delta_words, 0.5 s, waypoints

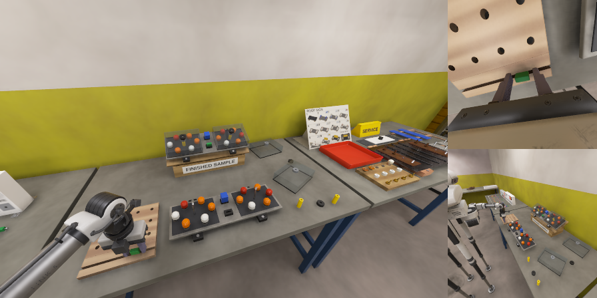R -295 548 241, -1 100 0, 98 0 21, 42. Base. Camera 580, 0 53 85, 100 0 0

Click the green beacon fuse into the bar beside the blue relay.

R right 0 close 25 B500500500
